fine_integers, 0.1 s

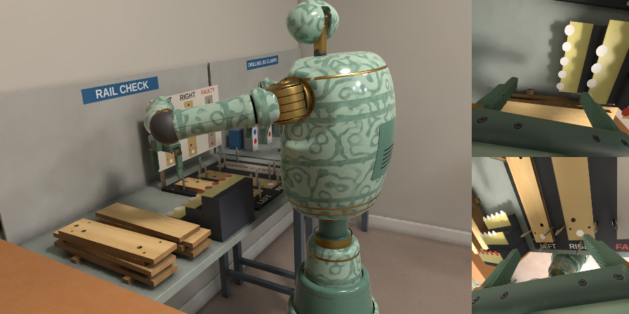R 397 -193 205, 2 45 -89, -3 -89 -45, 110. L 511 216 185, 0 -1 -100, -99 12 0, 110. Base. Camera -436 1203 623, 53 -79 -29, -84 -54 -6
39650,-19332,20526,-26729,489,-97,11000,51115,21609,18485,20797,-23488,44,10970,0,0,0

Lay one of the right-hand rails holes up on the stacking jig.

38897,-20578,22027,-24548,-1,48,11000,51142,24728,18516,24338,-19869,-71,10969,-7,1,0
